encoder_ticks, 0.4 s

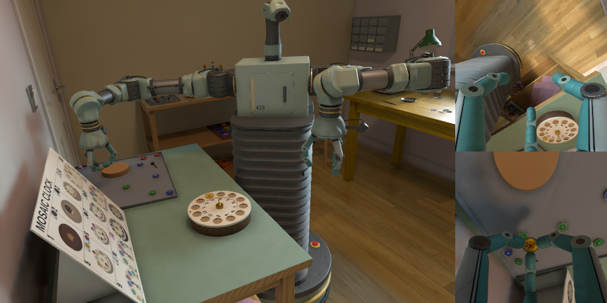R joints 81 84 -79 87 -128 113 76, 391 -594 887, 0 -1 -100, 34 94 -1, 22, tips 0 -20 132, 16 9 132, -16 8 132. L joints 104 45 -95 122 -113 108 68, 410 187 947, 0 0 -100, 90 44 0, 80, tips 0 48 147, 42 -24 147, -41 -24 146. Torso joints 295. Base. Camera 1308 112 1368, -89 -22 -39, -21 97 -6
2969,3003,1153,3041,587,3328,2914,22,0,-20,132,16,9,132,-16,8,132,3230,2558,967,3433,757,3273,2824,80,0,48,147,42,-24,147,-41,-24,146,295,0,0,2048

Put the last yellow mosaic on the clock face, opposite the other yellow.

2979,2881,1156,3193,568,3361,3025,18,0,-19,131,13,8,131,-14,7,131,3230,2558,967,3434,757,3273,2825,80,0,48,146,41,-24,147,-41,-23,146,295,0,0,2048
